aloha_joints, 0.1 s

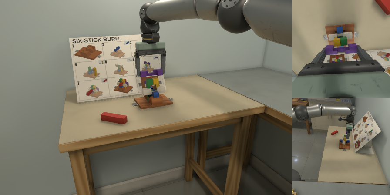R joints 13 72 33 26 -31 86 -159, 767 -73 132, 0 0 -100, 34 94 0, 95. Torso joints 507. Camera 130 430 335, 75 -56 -37, -61 -79 -3
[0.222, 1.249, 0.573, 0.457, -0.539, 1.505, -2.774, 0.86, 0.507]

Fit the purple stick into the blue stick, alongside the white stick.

[0.226, 1.249, 0.573, 0.470, -0.539, 1.492, -2.780, 0.77, 0.507]
